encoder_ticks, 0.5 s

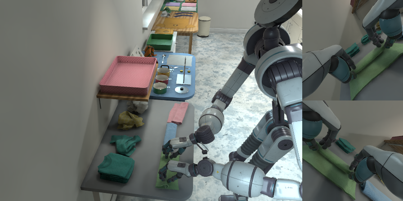R joints 35 9 -73 102 -36 -76 67, 526 208 781, 43 -1 -90, 89 17 42, 10, tips 21 42 153, 29 71 156, 6 73 154. L joints -11 47 -7 116 -1 -25 40, 522 369 777, 42 1 -91, -89 17 -41, 11, tips 21 -42 153, 30 -72 155, 6 -74 154. Torso joints 535. Base. Camera 456 1285 1892, 13 -82 -56, -99 -15 -1
2442,2155,1217,3208,1641,1185,2811,10,21,42,153,29,71,156,6,73,154,1927,2587,1973,3373,2039,1766,2500,11,21,-42,153,30,-72,155,6,-74,154,535,0,0,2048

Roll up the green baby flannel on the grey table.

2442,2153,1225,3214,1667,1176,2794,18,21,39,153,30,78,154,6,77,154,1935,2610,1961,3380,2064,1743,2505,19,21,-39,153,30,-78,155,6,-78,154,535,0,0,2048
